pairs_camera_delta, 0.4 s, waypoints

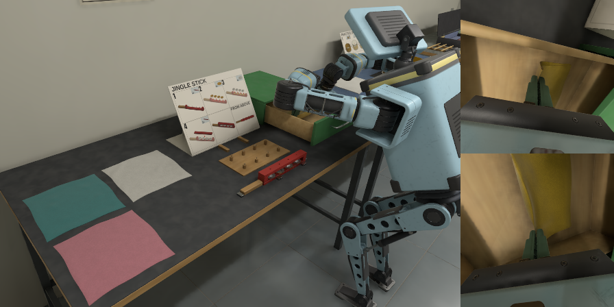R 443 -239 1776, -24 72 66, -64 -62 45, 2. L 308 -179 1664, -22 71 67, -65 -62 44, 2. Base. Camera 749, 3 -86 -51

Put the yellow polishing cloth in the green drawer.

R: position x=+15 y=+27 z=-4 rotation rx=+3.0 ry=-1.6 rz=+2.9 grip=+2 | L: position x=+15 y=+26 z=-4 rotation rx=+3.1 ry=-1.5 rz=+2.8 grip=+2 | base forward=+0 left=+0 turn_left=+0.0
